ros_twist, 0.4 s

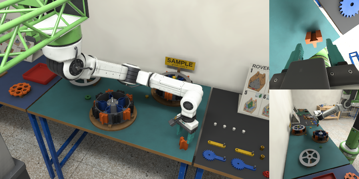R 553 -447 84, 0 0 -100, -50 -87 0, 59. Base. Camera -287 -543 984, 73 32 -60, 40 -92 0

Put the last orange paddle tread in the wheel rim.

twist: {linear: {x: -0.002, y: 0.001, z: -0.075}, angular: {x: 0.00, y: 0.00, z: 0.00}}
gripper: {position: 0.059}
cmd_vel: {linear: {x: 0.000, y: 0.000}, angular: {z: 0.000}}
